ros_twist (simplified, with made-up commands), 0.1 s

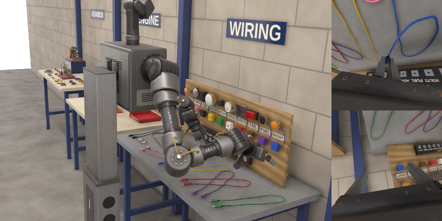R 448 -474 232, 80 22 -57, -27 96 0, 110. L 531 45 85, 37 -29 -88, 61 79 0, 12. Base. Camera -671 -1568 865, 48 83 -27, 87 -49 3

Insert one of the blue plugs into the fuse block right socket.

right_twist: {linear: {x: 0.000, y: 0.000, z: 0.000}, angular: {x: 0.00, y: 0.00, z: 0.00}}
right_gripper: {position: 0.110}
left_twist: {linear: {x: 0.068, y: -0.041, z: -0.007}, angular: {x: 0.05, y: 0.06, z: 0.75}}
left_gripper: {position: 0.000}
cmd_vel: {linear: {x: 0.000, y: 0.000}, angular: {z: 0.00}}
